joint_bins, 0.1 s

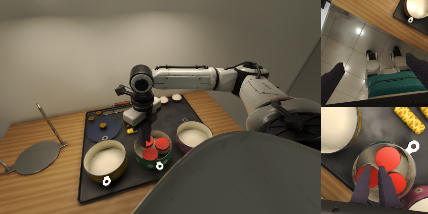R joints 54 69 -58 117 79 -93 44, 391 -325 93, 1 2 -100, 1 -100 -2, 16. L joints 138 22 -89 88 -44 108 -105, 333 69 469, 0 0 -100, 0 -100 0, 128. Torso joints 396. Base. Head -53 39. Camera 122 -68 556, 47 -62 -63, -79 -61 0

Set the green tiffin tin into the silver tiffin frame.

128 119 128 124 125 124 162 31 128 128 128 128 128 128 128 255 128 128 128 128 128 128
